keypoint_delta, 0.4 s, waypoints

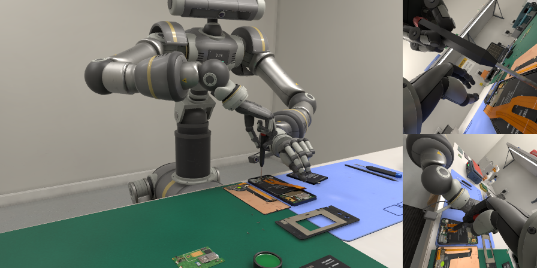R 146 195 737, 13 99 -6, 99 -12 4, 1, tips 14 33 104, 21 48 106, 5 46 105, -8 36 47, -19 35 43. L 225 242 658, 30 57 -76, 15 77 63, 19, tips 13 -24 104, 20 -55 105, 6 -55 105, -8 -34 56, -18 -32 50. Camera 298, 0 23 97, 100 0 0

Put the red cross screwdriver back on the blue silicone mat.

R504509506495500497484501485t500510497i498493498m500495498r500499500l500500500 L500500499502504503500497497t500501500i501500500m500500500r500500500l500500500
